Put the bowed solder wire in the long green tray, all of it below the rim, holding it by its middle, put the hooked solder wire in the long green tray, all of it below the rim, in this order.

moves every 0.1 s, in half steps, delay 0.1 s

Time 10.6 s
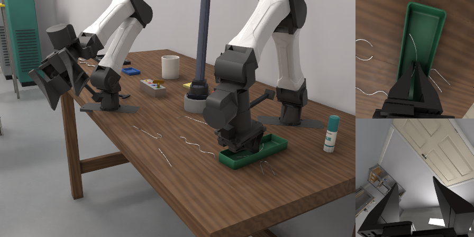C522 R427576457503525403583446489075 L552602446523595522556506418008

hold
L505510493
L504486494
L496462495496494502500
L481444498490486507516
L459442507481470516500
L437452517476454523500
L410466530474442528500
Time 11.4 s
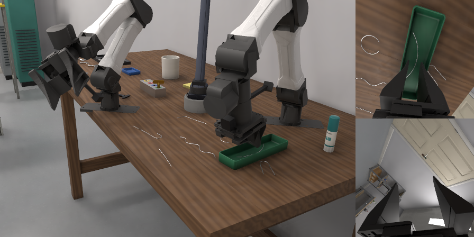C522 R427576457503525403583446489075 L550596447519596521562505422024

L392478539478434533500
L384486550487428533500
L382492555498424532500
L380498556509424527500
L379502557520424523500
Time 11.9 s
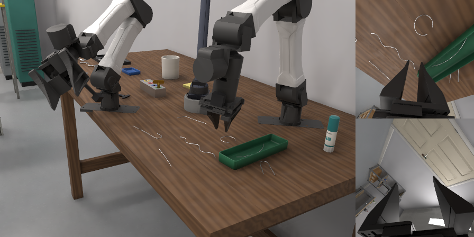C522 R427576457503525403583446489075 L528591455490599509590513459024

L379504557529426515500
L380508559537428507500
L384518559545432496500
L389522554549434487500
L395524549548438481500
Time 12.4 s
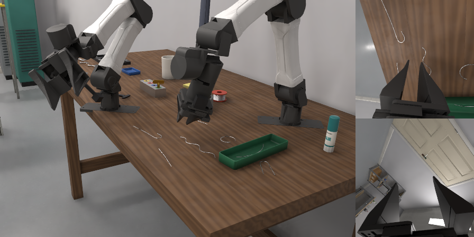C522 R427576457504525403583446489075 L503592467473594519596524515024

L404524545546444475500
L421524539540454476500
L440524532532464478500
L465518519520478486500
hold
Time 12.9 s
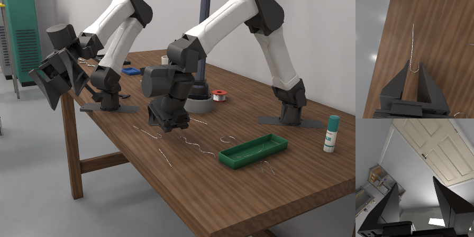C522 R427576457503525403583446489075 L484597475476589539584498555024

L493504504
L495502503502500499500
hold
hold
L491514509503500501500
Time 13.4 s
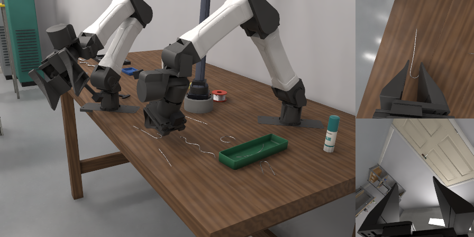C522 R427576457503525403583446489075 L482598476477588541581494558024

L486526511504500503500
L486534511
L493532508503500501494
L497526504
L499520503
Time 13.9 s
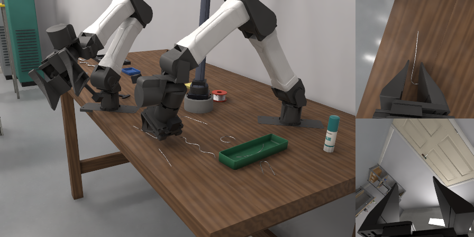C522 R427576457503525403583446489075 L480602477476588542581494558022

L500516504
L501514502
L500518504
L501520506502502499482
hold
hold
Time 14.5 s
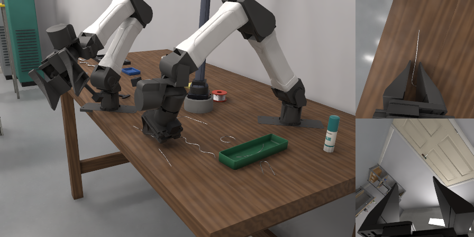C522 R427576457503525403583446489075 L480604477476587542581495558016

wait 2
L503510505
L503496505
L503476505501500497500
L502454504
L498436501
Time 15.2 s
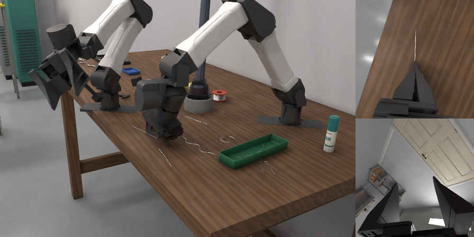C522 R427576457503525403583446489075 L480603477476587543581494558000

L496428500
L496444502
L498466501
hold
hold
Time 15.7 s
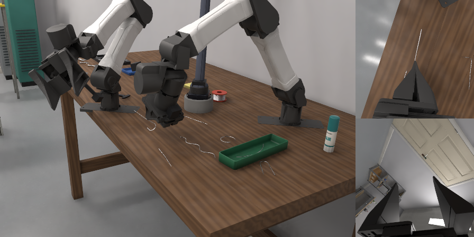C522 R427576457503525403583446489075 L480593477476587543581494558000

hold
hold
hold
hold
hold
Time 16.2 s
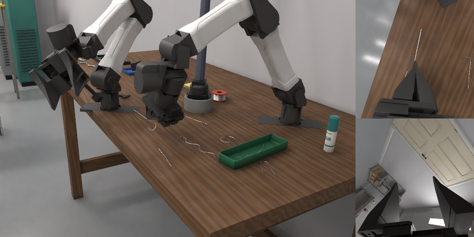C522 R427576457503525403583446489075 L480593477476587543581494558000

hold
hold
hold
hold
hold
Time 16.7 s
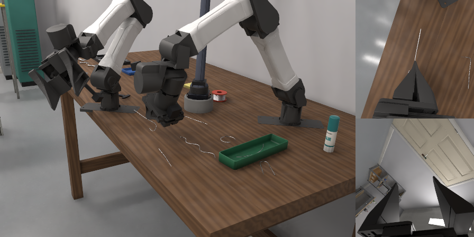C522 R427576457503525403583446489075 L480593477476587543581494558000

hold
L515484495493510504500
L535474485486522507500
L561464475478538509500
L583460460473546509500
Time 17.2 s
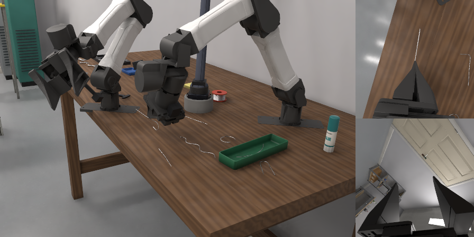C522 R427576457503525403583446489075 L482592477477588541584496554000

L601462451470554508500
L612464447470560506500
L617470447471566505500
L621476448474568502500
L624484448478570500500
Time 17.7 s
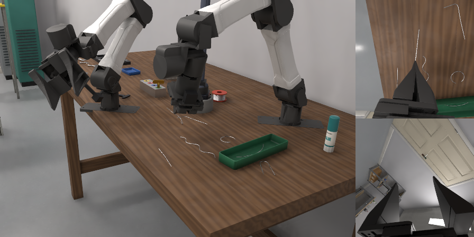C522 R427576457503525403583446489075 L502585467486595529598509516000

L626488448482570495500
L626490448486570494500
L626492448488572493500
L627498449491572491500
L625504450495572489500
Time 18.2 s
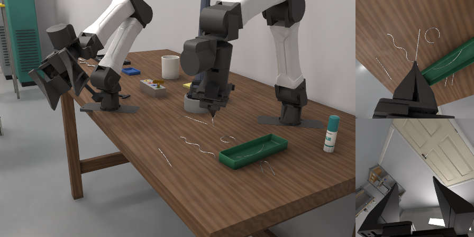C522 R427576457504525403583446489075 L528582456501598519593506465000

L615510453498566487500
L604512458503560488500
L584514468504550489500
L564514476503538492500
L538510486503524496500
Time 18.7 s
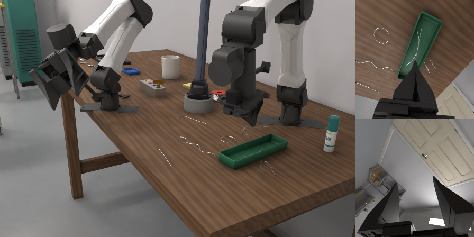C522 R427576457504525403583446489075 L551585446517598514567499426000

L518506491
hold
hold
hold
hold
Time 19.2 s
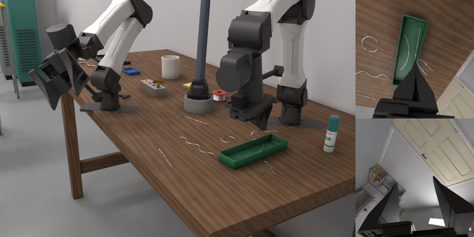C522 R427576457503525403583446489075 L556586445519597513559499419000

hold
hold
L503516501509502491500
L501534502521506483500
L501550502527506478500
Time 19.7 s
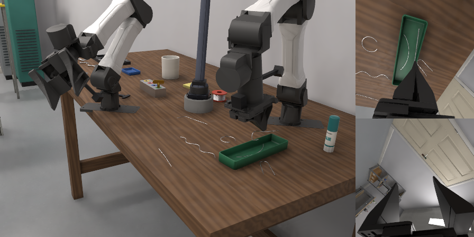C522 R427576457503525403583446489075 L555586445520597514559499419000

L499556503527506478500
L495546507
L490534512510504493500
L486526511
L486524513
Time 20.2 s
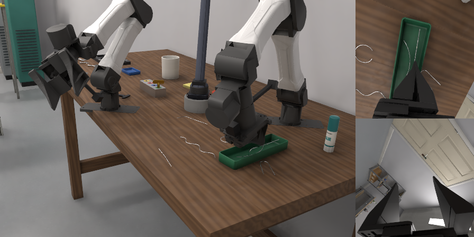C522 R427576457503525403583446489075 L555596446533590528557505418000

L490524512
L494522510
hold
L497510504
hold
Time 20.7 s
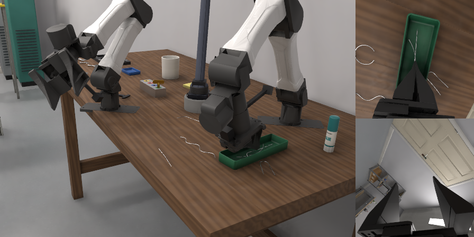C522 R427576457503525403583446489075 L553600448533590528556505417000

hold
hold
L499508503
L499510503500498500510
L497510504500500500509
hold
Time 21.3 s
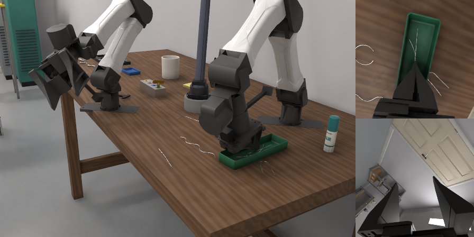C522 R427576457503525403583446489075 L553600448533590528556505418000

hold
L499500503
L499482503
L498464501497500504500
L493454499483504515500
L488452497465508528537
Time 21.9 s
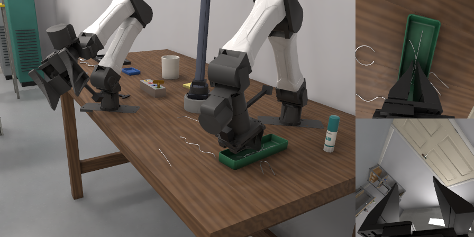C522 R427576457503525403583446489075 L553599448533590528556505417008

L485452501449512541500
L479452503440514547500
L472448511437516553500
L464446518438518555500
L458444527441520553500
